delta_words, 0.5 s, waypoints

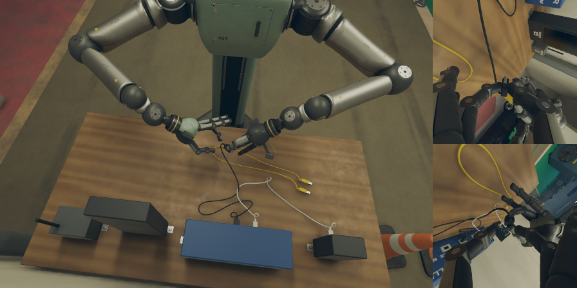R 13 746 393, 85 50 -19, 50 -61 62, 31, tips 0 -25 145, 23 100 131, 0 23 146, -23 100 131. L 72 758 384, -80 57 -18, -46 -78 -41, 3, tips 0 11 143, 23 -80 145, 0 -10 146, -23 -85 142. Base. Camera 1724, 2 88 47, 100 -2 0

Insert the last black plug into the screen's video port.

R right 37 down 13 tipnear 1 ccw 1 tipleft 1 open 1t500500500i500502498m500500500r500502498 L right 0 tipaway 0 close 3t500468479i500500500m500548458r500500500 B500500500
